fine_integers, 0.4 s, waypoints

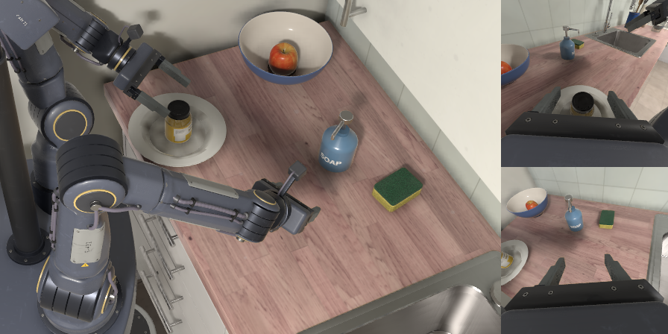R 481 -88 176, 54 54 -64, 68 -73 -5, 76. L 299 254 128, 75 -51 -42, -57 -82 0, 90. Camera 98 -969 1445, 19 60 -78, 98 -20 9
48103,-8762,17649,-24023,-9082,-10920,7556,29866,25356,12778,23014,-7149,14644,9047

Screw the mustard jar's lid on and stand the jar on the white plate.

48088,-8808,17671,-24023,-9071,-10927,7556,29297,25803,16426,23499,-7209,14173,9046
